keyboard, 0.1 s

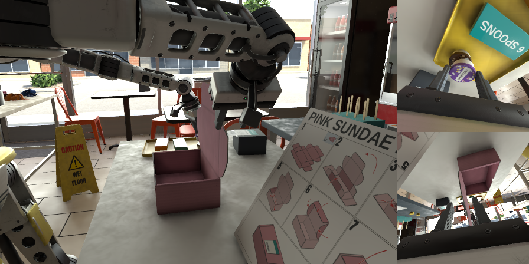R 64 121 536, -14 72 68, -98 -1 -19, 41. L 7 289 1069, 30 95 13, -42 0 91, 56. Base. Camera 357, 0 25 97, 100 2 0

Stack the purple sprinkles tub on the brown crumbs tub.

L> d1 f3 s2 x1
